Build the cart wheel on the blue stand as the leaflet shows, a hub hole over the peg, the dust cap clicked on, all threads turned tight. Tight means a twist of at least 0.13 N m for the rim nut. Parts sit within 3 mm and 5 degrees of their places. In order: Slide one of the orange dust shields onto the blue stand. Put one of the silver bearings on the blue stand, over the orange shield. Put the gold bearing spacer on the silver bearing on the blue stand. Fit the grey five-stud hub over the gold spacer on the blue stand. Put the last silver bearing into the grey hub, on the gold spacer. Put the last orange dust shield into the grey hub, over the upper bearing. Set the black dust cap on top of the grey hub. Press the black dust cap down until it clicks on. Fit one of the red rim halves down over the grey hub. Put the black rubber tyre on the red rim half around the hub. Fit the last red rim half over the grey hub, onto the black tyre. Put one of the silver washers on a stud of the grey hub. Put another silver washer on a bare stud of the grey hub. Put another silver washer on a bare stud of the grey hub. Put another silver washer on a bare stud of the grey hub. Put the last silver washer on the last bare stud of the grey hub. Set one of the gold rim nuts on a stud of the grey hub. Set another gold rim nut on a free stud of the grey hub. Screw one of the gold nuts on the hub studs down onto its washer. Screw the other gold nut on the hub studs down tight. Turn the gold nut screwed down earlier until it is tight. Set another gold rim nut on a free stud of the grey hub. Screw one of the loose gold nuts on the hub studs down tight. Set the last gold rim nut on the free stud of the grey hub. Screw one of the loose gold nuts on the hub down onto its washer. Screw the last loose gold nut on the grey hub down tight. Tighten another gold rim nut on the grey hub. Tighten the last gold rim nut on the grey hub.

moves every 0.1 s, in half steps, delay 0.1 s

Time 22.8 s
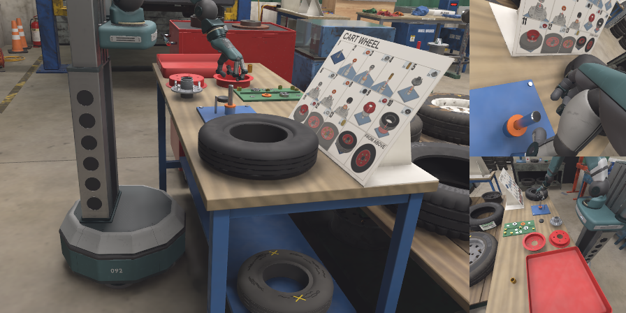C523 R497580610497600505575506434031t516515608i516579608m506543574e435455656

hold
hold
R500500500
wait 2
Rt501498504i500503506m500500505
Rt503491512i502513515m499504523
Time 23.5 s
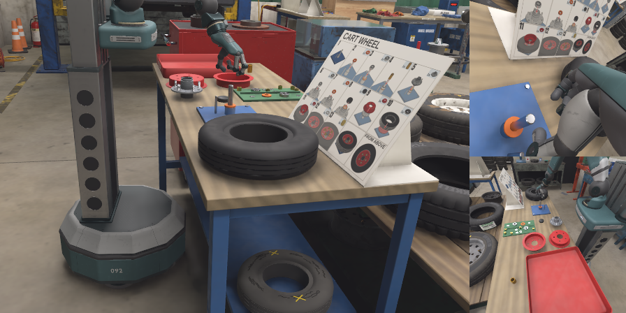C523 R497578610497600505575506434032t516515608i516579609m506543575e434454657

Rt500482515i505522516m499527543
Rt498478511i507523509m500551545
Rt500482505i505510503m501558528
Rt500489501i504502501m502533509
Rt499496500i502501500m501519500
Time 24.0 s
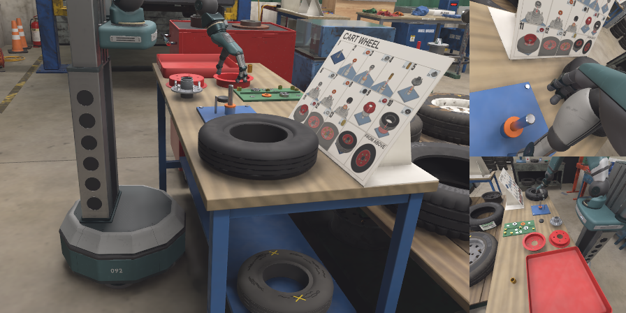C523 R497578610497600505575506434096t517489624i523604625m506599626e434454657

Rt498498500
Rm500506499
R505500504t500508501i500491501m500493499
R518498522500494500500t500511501i500486501m500489499
R535498546498486499500t500515501i500487500m500488500
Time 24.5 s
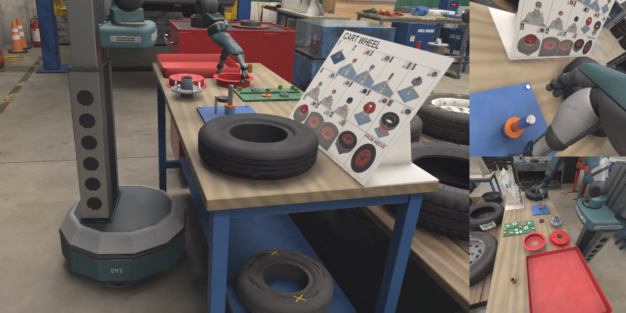C523 R499578611497600506576506435088t515495624i524597626m506599625e434454658

R553502571498478499500t500512500i500490499m500487500
R566508587498474499500t500512500i500488500m500487500
R572514592498474499500t500511500i500494500m500488500
R571522594498474499500t500506500i500494500m500495500
R569526595498474499500t500504500i500496500m500496500
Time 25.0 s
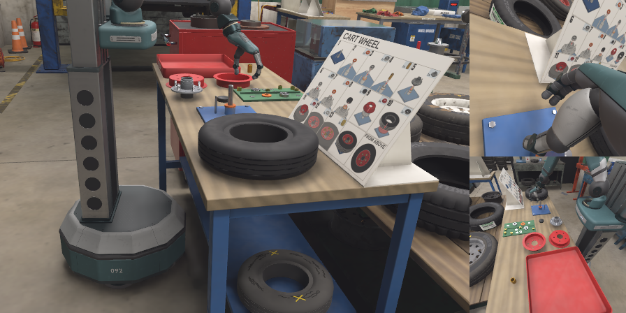C523 R514581631497600503588504452056t515512624i524583625m506582625e442456664

R569530595500476497500t500502500i500498500
R571534594500476497500t500512499i500494500m500493499
R571536594500476497500t500505500i500497500m500498500
R571536594500476497500t501512498i500493499m500494499
R568534594500478497500t500495500i500502500m500502500
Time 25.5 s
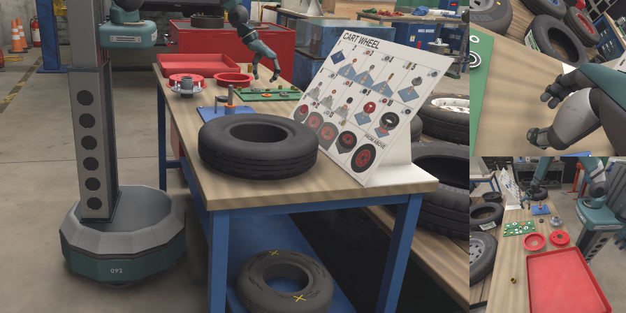C523 R530588652498600501595503470043t515519624i524577625m506577625e453462670

R568534594500478497500
R568532591500480497500m500504501
R566530590500480497500
R560524582500482497500
R545516565500486497500
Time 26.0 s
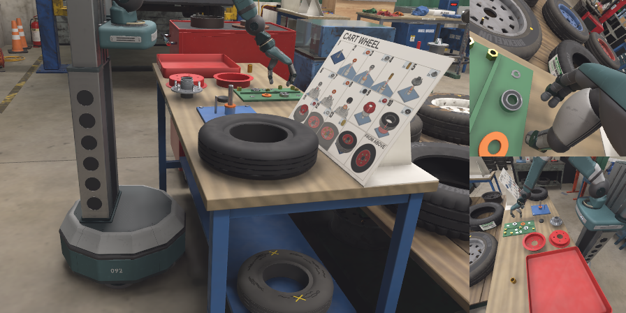C523 R549597676499600500599501490050t515515624i524579625m506579625e466475681

R530510545500492497500
R515504523
hold
hold
R499502502
R499524502500500500500
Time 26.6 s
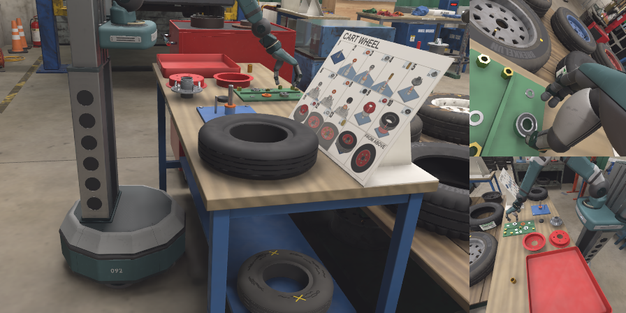C523 R553599682500600500600500494050t515514624i524579625m506579625e468478683

R497548500
R498554499
R498542499
R498522499
hold
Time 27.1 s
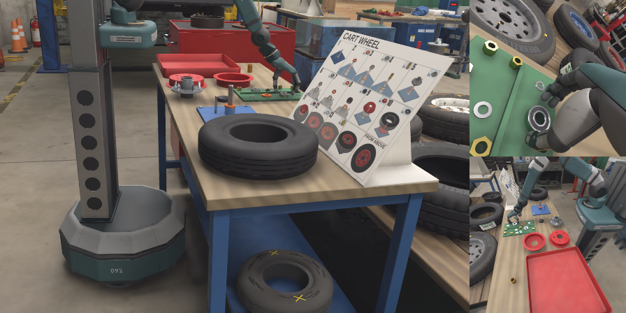C523 R552609682500600500600500494050t515514624i524579625m506579625e472485683

R500500500
hold
Rt500506500i500495500m500495500
hold
Ri500495500m500495500
Rt500504500i500495500m500495500
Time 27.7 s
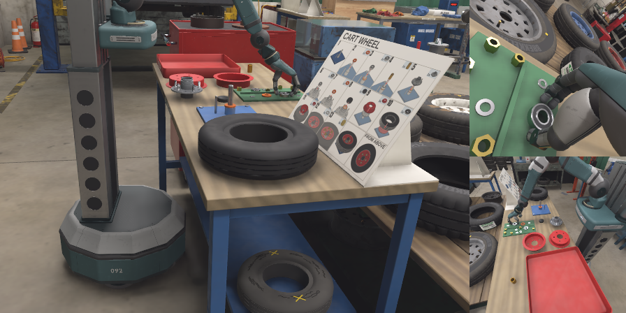C523 R552609682500600500600500494040t515519624i524575625m506575625e473485683

Rt500503500i500496500m500495500
Rt500503500i500496500m500495500
Rt500503500i500496500m500499500
Rt500499500i500496500
Rt499500500i500501500m500499500
Rt500505499i500499500m500496499
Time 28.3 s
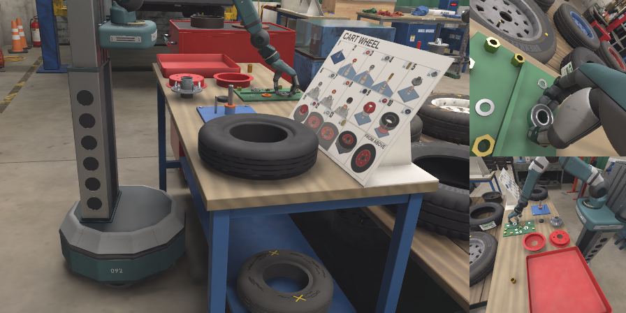C523 R552609682500600500600500494035t515521624i524569625m506571626e472485683

Rt501512498i500497499m500494498
Rt501515497i499494499m500493498
Rt501513498
Ri499494499m500492498
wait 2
Rt501513497
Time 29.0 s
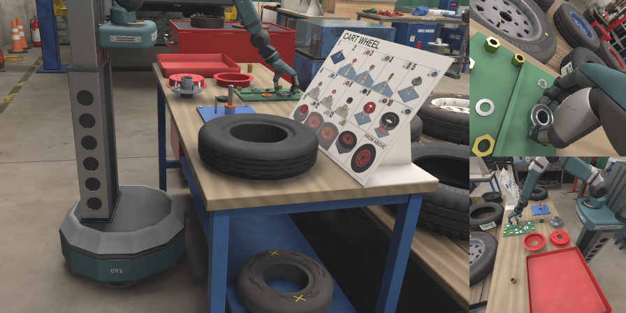C523 R552609682500600500600500494032t515522624i524569625m507570626e472485683

R500496500
R500480500
R497462497
R485450480500504500500
R470446460500508500500
R454446439500512500500
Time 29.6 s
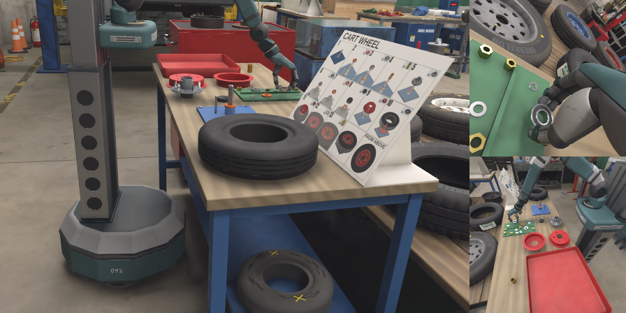C523 R550600678500600500600500491032t516522624i524569625m507570626e468477682

R444448423500516500500
R437452415500518500500
R436456411499520502500
R434460410499520502500
R432464409499520502500
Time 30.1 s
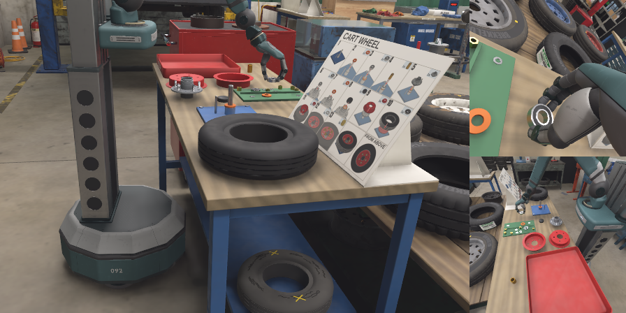C523 R536589660501600500597500477032t516522624i524569625m507570626e458466675

R431466408499522502500
R431468405500524500500
R431472405500524500500
R431476405499524502500
R431478405500524503500
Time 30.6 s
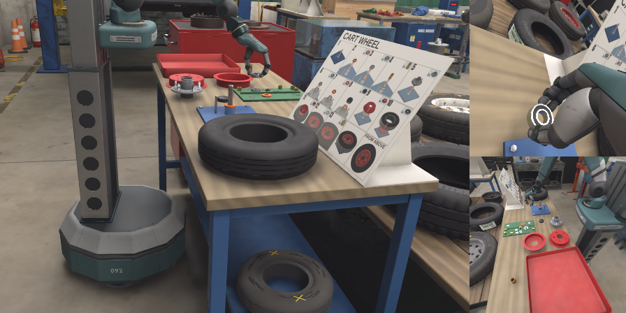C523 R516580635501600500590499456032t516523624i524569625m507570626e443456666

R430482402499526502500
R431488405500524500500
R434496413499524502500
R449500430499518502500
R465502451499512502500
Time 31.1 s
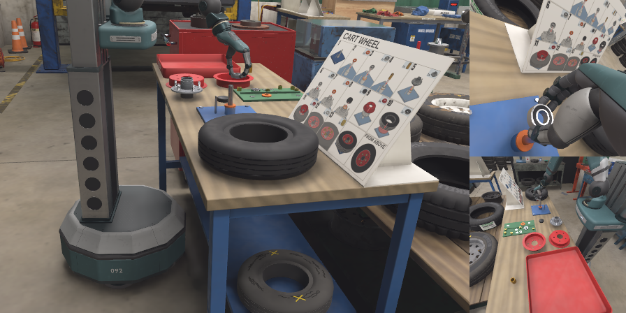C523 R501578614500600500579500439032t516523624i524569625m507570626e435453659

R482502472
R492500488500502500500
hold
hold
R500516500499498502500
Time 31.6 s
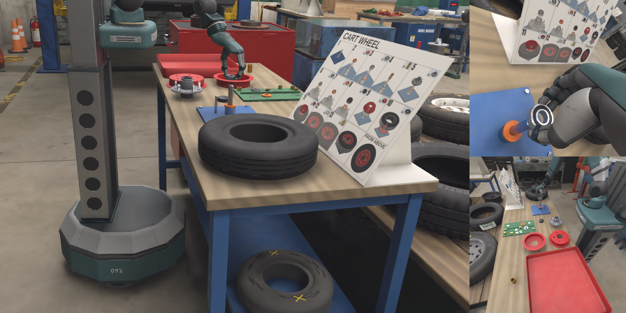C523 R498578611500600500578500437032t516523624i524569625m507570626e434453658

R500530500
R500530500499498502500
R500518500
R499512502
R500510500
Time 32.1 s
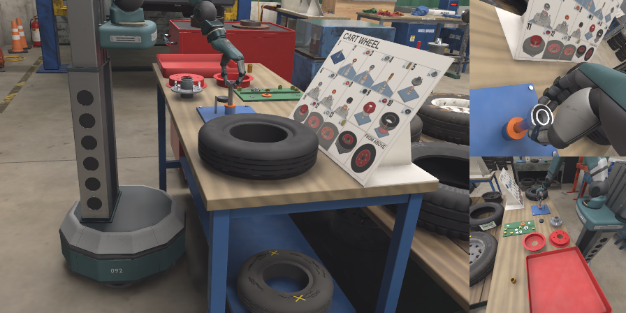C523 R498583610499600499578500438032t516523624i524569625m507570626e437456655

hold
R499504502
hold
hold
R499520502
